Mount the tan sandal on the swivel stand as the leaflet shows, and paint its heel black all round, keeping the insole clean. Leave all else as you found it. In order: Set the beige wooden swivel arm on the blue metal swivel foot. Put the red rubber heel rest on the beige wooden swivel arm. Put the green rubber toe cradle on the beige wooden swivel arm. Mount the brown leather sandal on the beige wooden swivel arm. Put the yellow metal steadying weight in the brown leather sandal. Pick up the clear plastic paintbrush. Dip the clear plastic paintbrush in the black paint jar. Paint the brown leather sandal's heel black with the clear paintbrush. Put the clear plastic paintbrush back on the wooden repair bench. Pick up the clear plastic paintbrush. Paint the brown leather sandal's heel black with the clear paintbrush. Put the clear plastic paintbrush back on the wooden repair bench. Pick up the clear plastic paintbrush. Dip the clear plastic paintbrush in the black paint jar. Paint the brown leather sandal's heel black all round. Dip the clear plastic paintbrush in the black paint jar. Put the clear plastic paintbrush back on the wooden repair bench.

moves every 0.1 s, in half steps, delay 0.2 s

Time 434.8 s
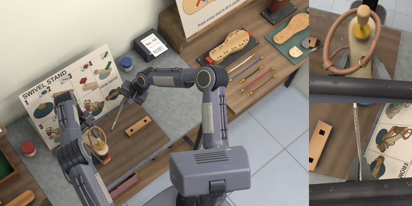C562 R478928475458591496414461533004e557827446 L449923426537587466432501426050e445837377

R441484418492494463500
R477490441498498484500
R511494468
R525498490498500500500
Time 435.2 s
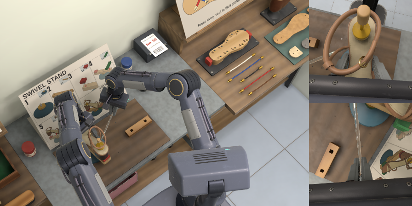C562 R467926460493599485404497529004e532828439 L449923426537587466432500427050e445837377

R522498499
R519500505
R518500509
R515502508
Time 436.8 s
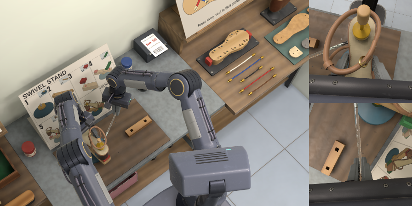C562 R471926463495599484404500529004e534828440 L449923426537587466432500427050e445837377

R514496472
R527496492
R522498499
R519502505
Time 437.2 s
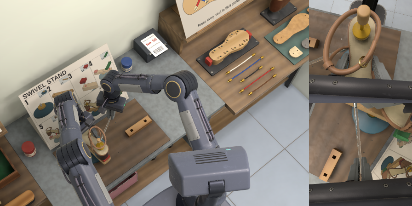C562 R467925457494599484405499530004e532826438 L449923426537587466432500427050e445837377

R518502509
R516500510
R511500506
R511500504
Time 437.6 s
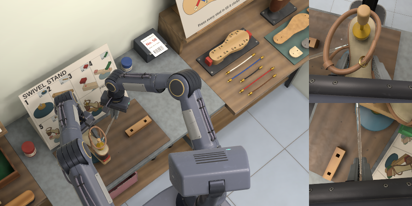C562 R470925457494599484405499531005e534825439 L449923426537586466432500427050e445837377

R511500504
R509500503
R509500503
R511500504
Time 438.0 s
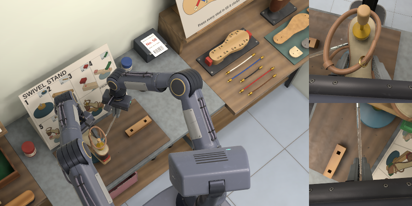C562 R472925459494599484405499531005e535825439 L449923426537586466432500427050e445837377

R509500505
R496500513
R481500523
R490504530503498510500
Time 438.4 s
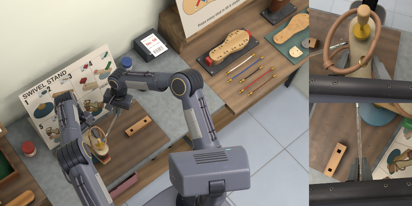C562 R473925461494599484405499531005e536825439 L449923426537586466432500427050e445837377

R513508534508504523500
R537510547513508545500
R545508556517512562500
R535502541513510549500
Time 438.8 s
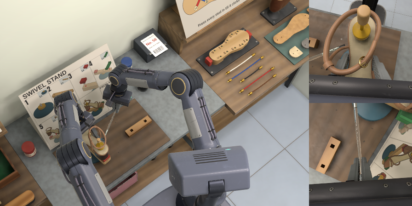C562 R472926467487598486405492530004e538828442 L449923426537586466432500427050e445837377

R517498520508506523500
hold
hold
R500498498500500500500
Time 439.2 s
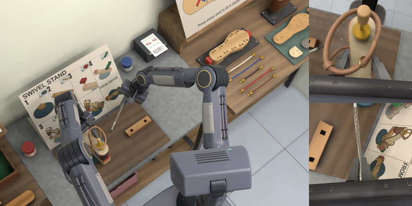C562 R479928475457590496414461533004e558827446 L449923426537587466432500427050e445837377

hold
hold
hold
hold
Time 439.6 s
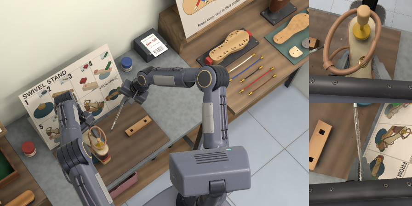C562 R479928475457590497415460533004e559827446 L449923426537587466432500427050e445837377

hold
R506496499499498494500
R512494502496496486500
R517488508492496475500
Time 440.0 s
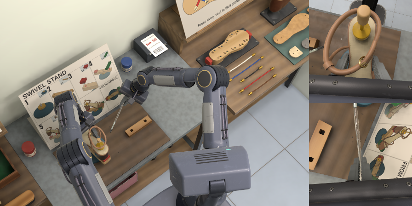C562 R479928475457590497415460533004e559827446 L449923426537587466432500427050e445837377

R522484511489494467500
R526482510488490461500
R527480506486488462500
R517470493485482470500
